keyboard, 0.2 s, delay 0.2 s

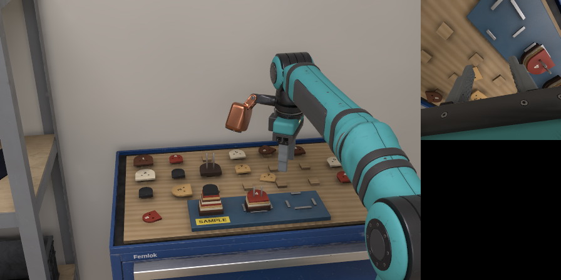R 176 599 1110, -1 100 0, -37 0 -93, 55. Base. Camera 705, 0 44 90, 100 1 0

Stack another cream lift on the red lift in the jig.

> d39 r1 w35 e15
